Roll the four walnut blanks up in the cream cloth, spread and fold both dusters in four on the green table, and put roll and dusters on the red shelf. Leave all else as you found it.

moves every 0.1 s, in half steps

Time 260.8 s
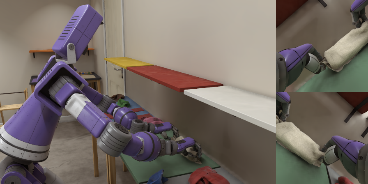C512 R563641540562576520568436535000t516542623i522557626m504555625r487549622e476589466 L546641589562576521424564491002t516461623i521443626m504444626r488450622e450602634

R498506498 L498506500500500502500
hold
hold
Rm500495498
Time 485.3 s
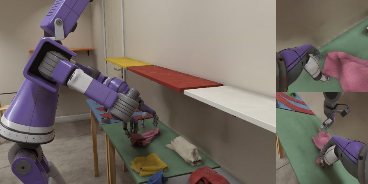C512 R485637595501600502569498573000t514540623i521554625m504554625r487550622e483572504 L514640643500600500408500460068t515495624i521412625m504412625r488411621e426564661

L500520500
L502522500500496500500
L502526500
L500526500500498500500
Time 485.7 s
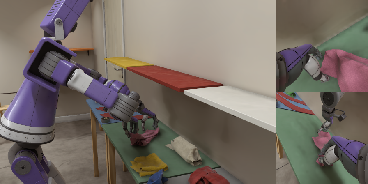C512 R485637595501600502569498573000t514540623i521554625m504554625r487550622e483572504 L514644643499600500409500458068t515495624i521412625m504412625r488411621e427567659

L500522500
L500514500
L500508500
hold
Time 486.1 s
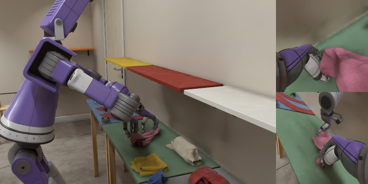C512 R485637595501600502569498573000t514540623i521554625m504554625r487550622e483572504 L514648643500600500410500457068t515495624i521412625m504412625r488411621e427568658

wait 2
Lt500492500i500505500m500506500r500506500
Lt500487500i500511500m500511500r500512500
L498504500500500500500t500487500i500512500m500512500r500513500
Lt500489500i500512500m500512500r500512500
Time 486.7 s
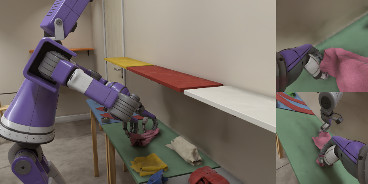C512 R485637595501600502569498573000t514540623i521554625m504554625r487550622e483572504 L514648643500600500410500457049t515484624i521420626m504421625r488422621e427568658

Lt500491500i500512500m500512500r500512500
Lt500491500i500512500m500510500r500504500
L498504502500500500500t500492500i500506500m500505500r500504500
Lt500497500i500506499m500503500r500503500
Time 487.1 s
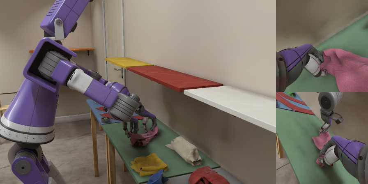C512 R485637595501600502569498573000t514540623i521554625m504554625r487550622e483572504 L514648643501600500410501457029t515476624i521430626m504433625r488431621e427569658

Lt500497500m500501500
Lt500497499i500504499m500502500r500507500
Lt500493498i500505499m500502499
L500506502500500498500t500490498i500507499m500503499r500505500
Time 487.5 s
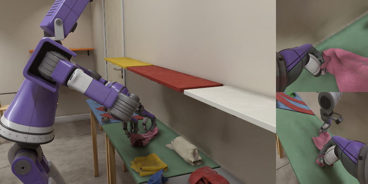C512 R485637595501600502569498573000t514540623i521554625m504554625r487550622e483572504 L514648643500600500410500457021t516472624i521436625m504436625r488438621e427569658

Lt500491498i500505499
Lm500502500r500502500
Lt500498500m500502500r500502500
L500502500t500502501i500500501r500502500
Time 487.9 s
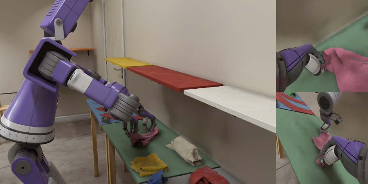C512 R485637595501600502569498573000t514540623i521554625m504554625r487550622e483572504 L514648643501600500410501457009t516464622i521441624m504439624r488441621e427569658

Lt500503501i500499501r500502500
Lt500504501m500500501
Lm500500501r500502500
Lt500502501
Lt500497500i500502500m500502500
L498504500502500500500t500495499i500503499
L498504498502500498500t500494498i500504499m500503499r500501500
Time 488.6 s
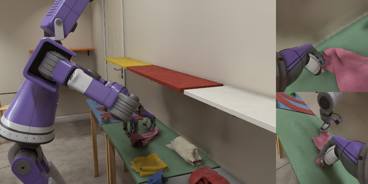C512 R485637595501600502569498573000t514540623i521554625m504554625r487550622e483572504 L514648643501600500410501457010t516465623i521442625m504440625r488444621e427569658

Li500503499e502498500
L500504498500500498500r500501500
Lt500498500
L498502498500500498500
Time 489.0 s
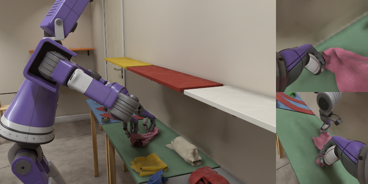C512 R485637595501600502569498573000t514540623i521554625m504554625r487550622e483572504 L514648643503600501410503457002t515461621i521445623m504443624r488445621e427569658

Li500501500m500501500
L500502498502500498500t501499500r500501500
Lt501499500i500502500
Lm500501500
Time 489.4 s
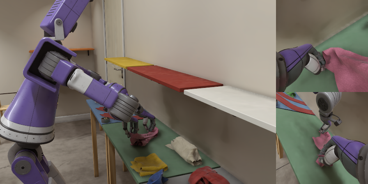C512 R485637595501600502569498573000t514540623i521554625m504554625r487550622e483572504 L514648642504600502410505457000t515460622i521446624m504443624r488446621e427569658

Lt501498500r500501500
Lm500502500
Li500502500r500501500
Lr500501500
L495504503500502500500t501498500m500502500r500502500
L491504506500504500500
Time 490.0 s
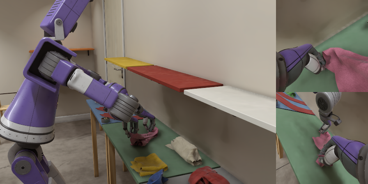C512 R485637595501600502569498573000t514540623i521554625m504554625r487550622e483572504 L514648642504600502409505458000t516459622i521447624m504445624r488448621e426569658

L484504511500508500500t500497499i500502499
L477506514500510500500i500503499m500502499r500501500
L473506515500512500500t500497499r500501500
L473504513500514500500m500501500
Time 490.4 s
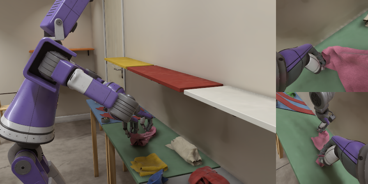C512 R485637595501600502569498573000t514540623i521554625m504554625r487550622e483572504 L510648645505600502407505464000t516458622i521447624m504446624r488449621e422568662

L473504515500514502500
L473504515500514502500
L473506513500514500500
L473506511500514500500
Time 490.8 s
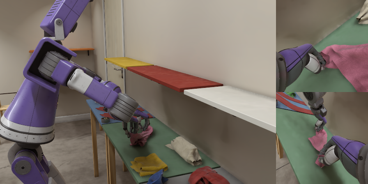C512 R485637595501600502569498573000t514540623i521554625m504554625r487550622e483572504 L504648647506600501403506475000t516457622i521447624m504446624r488450621e417566666

L471504511500512502500
L471504511500512502500
L472504509500512502500
L472504509500512500500
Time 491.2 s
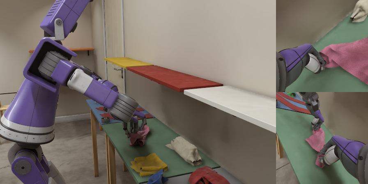C512 R485637595501600502569498573000t514540623i521554625m504554625r487550622e483572504 L500648649505600501402505482000t516457622i521447624m504446624r488450621e412564669

L472504507500512500500
L472504507500512502500
L477504504500510502500
L481506505500508500500
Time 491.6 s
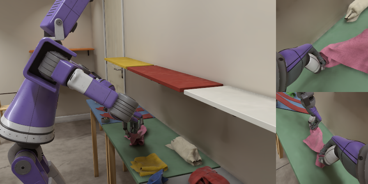C512 R485637595501600502569498573000t514540623i521554625m504554625r487550622e483572504 L494648650505600500401505491000t516457622i521447624m504446624r488450621e408562671

hold
hold
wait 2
R505500497500496500500 L499504504502502502500
R509500496500488500500 L502504509502506502500
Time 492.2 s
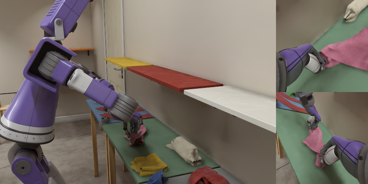C512 R485637595501600502568498573000t514540623i521554625m504554625r487550622e483572503 L494648650506600500400506492000t516457622i521447624m504446624r488450621e408561672

R516500491500480500500 L506506513500510502500
R518500489500476500500 L508506520500512500500e518482501
R521500488500474500500 L508506520500512500500
R523500488500474500500 L510506522500512500500
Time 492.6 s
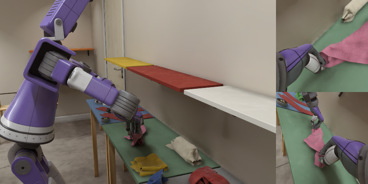C512 R488637593501600502557498582000t514540623i521554625m504554625r487550622e485567500 L495648653505600500400505500000t516457622i521448624m504447624r488450621e411558672

R523502486500472500500 L510506522500512502500
R520502490500472500500e516462493 L510506522502512502500
R525502488500474500500 L512508521502512500500
R524502490500474502500 L512508523500512500500
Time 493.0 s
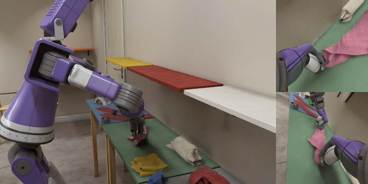C512 R492637590501600502539498592000t514540623i521554625m504554625r487550622e488560498 L497648657505600499400505509000t516457622i521448624m504447624r488450621e416553672

R524502490500472502500 L510508520500512500500
R526502493500472500500 L513506527502512500500
R526502493500474500500 L515504529502512500500e551472477
R524502490500474500500 L513504529502510500500
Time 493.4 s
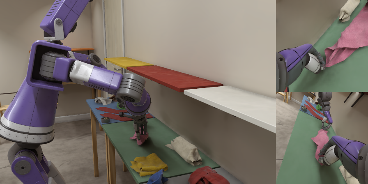C512 R498638588500600502518498598000t514540623i521554625m504554625r487550622e492550501 L500648661506600498402506518000t516457622i521448624m504447624r488450621e427545668

R520502492500478502500 L506506520502510502500
R518500493500486500500 L505504515
L504504509502504500500
R504500499498498500500
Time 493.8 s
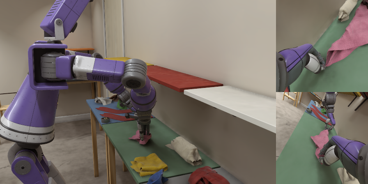C512 R502638587500600502507498600000t514540623i521554625m504554625r487551622e494540508 L502648664505600498403505523000t517457622i521448624m504447624r488450621e431544666

hold
R500500500500500500500
hold
hold
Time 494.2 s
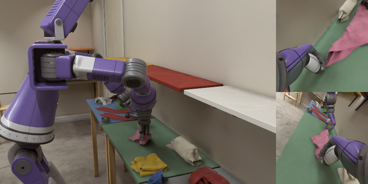C512 R502638587500600502506498600000t514540623i521554625m504554625r487551623e494539508 L502648664505600499403505524000t516457622i521448624m504447624r488450621e431544665

hold
Lt499506501i500494501m500493501r499492502
Lt499522503i501483502m500482502r499482502e493508503
Lt499530503i501472502m499471502r500472501
Lt499532502i500476501m500479501
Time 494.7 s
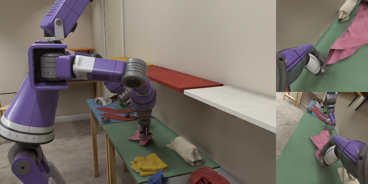C512 R502638587500600502506498600000t515540623i521554625m504554625r487550622e494539508 L502648664505600499403505524024t516469623i522432626m503430626r487432623e431544666

Lt499529500i499483499m501486499r501488499
R502500502 Lt499525499i499493499r500491498
Lt499520498r500494499
Lt499515498m500499500
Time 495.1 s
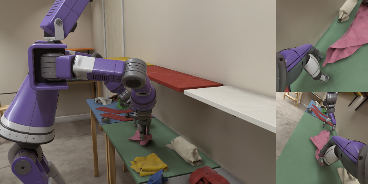C512 R502638587500600502506498600000t515540623i521554625m504554625r487550622e494539509 L502647664505600499403505523061t516492624i521416625m504416625r487418622e431544666

Lt500509499
Lt500504500
Lt500500501
Lt499497501
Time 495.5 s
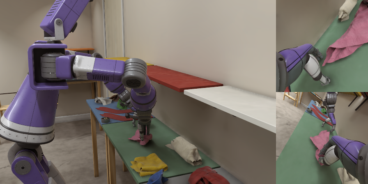C512 R502638587500600502506498600000t515540623i521554625m504554625r487550622e494539509 L502648664504600499403504523069t515500623i521416625m504416625r487415622e431544666

Lt499496501
Lt499495500
Lt499495500
Lt499494500
L500508500498500498500t499493500
Lt499492500
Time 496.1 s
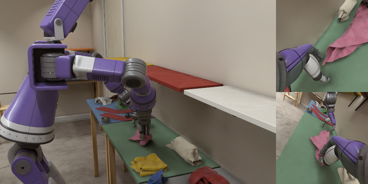C512 R502638587500600502506498600000t515540623i521554625m504554625r487550622e494539509 L501648664503600499403504523066t515496624i521416625m504416625r487415622e431543666

L502506500t499491500
Lt499491500
Re498510489 L502502498t499490501
R500500500502500500500 L499496494500498498500t499490501
Re497516483 L498488491500494498500
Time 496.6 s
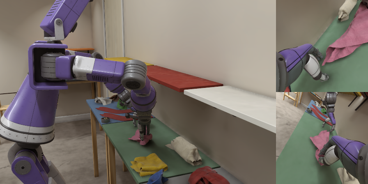C512 R502638587499600502506498600000t515540623i521554625m504554625r487550622e494541507 L501647664504600499403504523058t514488624i521416625m504416625r487415622e431543666

R500500500504500499500 L496482487500492500500t501498500
R500500498506500499500e495516481 L491476482500490500500t501504500
R500500498508500500500e496516479 L488470475500488502500t501505500
R501502496508500500500e494518478 L485470471499484504500
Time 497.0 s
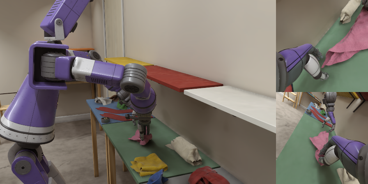C512 R502637587500600506506494600000t515540623i521554625m504554625r487550622e493544503 L500643661504600500401504517057t515488625i521416625m504416625r487415622e425540670

R499502496510500500500e494520478 L485470463499484504500t500502500
R500500498510500500500e492518478 L482470456499484504500
R498502498510500500500 L479472451501484506500
R500500498513500498500 L479470449501486506500
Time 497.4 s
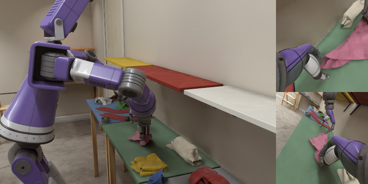C512 R502637586500599513506487599000t515540623i521554625m504554625r487550622e492547499 L496636652500600500400500503060t515490625i521416625m504416625r487415622e419539674

R499502496513500498500 L479474447501492506500
R498502498512500500500 L481478448499500506500
R500502498512500500500 L483482450499508504500
R501502496512500500500 L483486452501518504500e498500502
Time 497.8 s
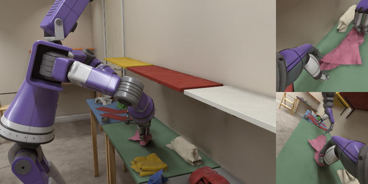C512 R502638586500598521506479598000t515540623i521554625m504554625r487550622e488555492 L492631642497600500400497501060t515490625i521416625m504416625r487415622e418538674

R500500498513500498500 L485490452501526504500e500502500
R500502498511500498500 L486494455499532504500e507496497
R500502498511500498500 L488494455500534502500e511492496
R501502496510500500500 L491496460500534502500e511494496
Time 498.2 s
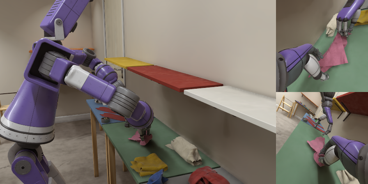C512 R502638586501596529506471596000t514540623i521554625m504554625r487550622e483563487 L489629632494600501402494520060t515490625i521416625m504416625r487415622e419537674

R501500496510500500500 L493498462500536502500e513496494
R500498498508500500500 L496500469498536502500e514494492
R498502500508500500500 L497504475498536502500e518492491
R500502500508500500500 L497506481498536500500e518492491
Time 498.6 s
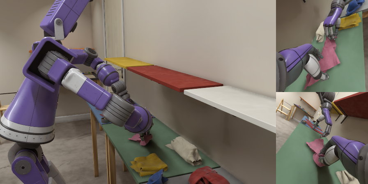C512 R502637586502593535506464593000t514540623i521554625m504554625r487550622e479570484 L488629625494600502411493545060t515490625i521416625m504416625r487415622e422536672

R500502498506502499500 L499508484500534498500e518494491
R500498498506502499500 L503504486500534498500e516498491
R498500500506500499500 L503506486498536500500e509512494
R498504498506500501500 L503508486498536500500e500530498
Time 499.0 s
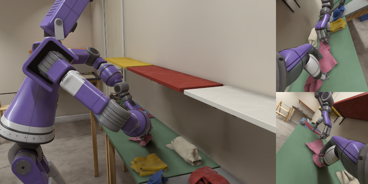C512 R502638586502592540506460591000t514540623i521554625m504554625r487550622e475574482 L488630622495600504425494566060t515490625i521416625m504416625r487415622e425536671

R500502500506500499500 L500508488498536498500e496536497
R500500498506500499500 L500508488498536498500e499534496
R500498498506500499500 L502508488498536498500e503532493
R500504498506500501500 L502516490498536500500e508536489
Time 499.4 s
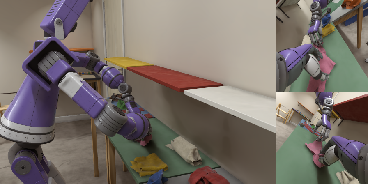C512 R502638585502589545506455589000t514540623i521554625m504554625r487550622e472577481 L488632618497600503447496585060t515490625i521416625m504416625r487415622e425544670

R502500498506500499500 L504516491496536497500e511534486
R500500498506500499500 L503520493496536497500
R500500498506500499500 L503520494496534497500
L503518494498528500500
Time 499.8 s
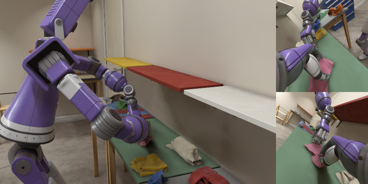C512 R502638585503588548506452587000t514540623i521554625m504554625r487550622e469581481 L489635617499600501468498595060t515490625i521416625m504416625r487415622e427551666

R500502500504500501500 L503514496498522500500
R500500500 L500508498
hold
L500500500500500500500
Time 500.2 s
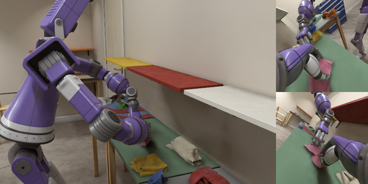C512 R502638585502586550506450586000t514540623i521554625m504554625r487550622e468582481 L489638616500600500480500598060t515490625i521416625m504416625r487415622e429553664

hold
hold
L501504496t500502500i500498500m500498500r500498500
L500510492500502500500
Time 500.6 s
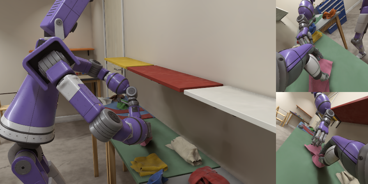C512 R502638585502586550506450586000t514540623i521554625m504554625r487550622e468582481 L489638616500600500480500598060t515491625i521415625m504415625r487415622e429554664

L500516488t500502500
L501520486502504500500
L501522484
L501524486500504500500
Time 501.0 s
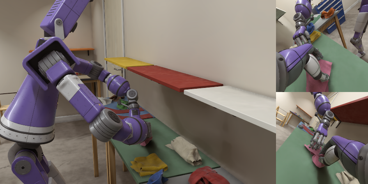C512 R502638585502586550506450586000t514540623i521554625m504554625r487550622e468582481 L490642613499600501482499598063t515492625i521414625m504414625r487413622e431556662

L500524490
L499524494
L501520496
L498516498
